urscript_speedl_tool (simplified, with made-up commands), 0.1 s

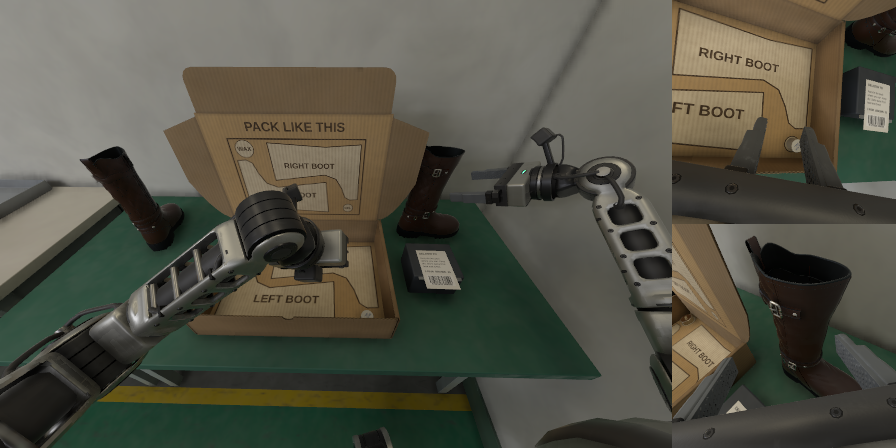R 310 286 454, -60 46 65, 71 -7 70, 106. L -15 340 268, 26 86 45, 97 -23 -13, 37. Base. Head -12 42. Camera 525, 0 67 74, 100 0 0

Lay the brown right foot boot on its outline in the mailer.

right: speedl(in_tool([-0.114, 0.108, 0.038, 0.57, 0.35, -0.10]), a=5)
right: rq_move(9)
left: speedl(in_tool([0.071, -0.161, -0.133, -0.30, 0.26, -0.01]), a=5)
left: rq_move(170)
set_base([0.000, 0.000, 0.00])
set_head([0.00, 0.00])
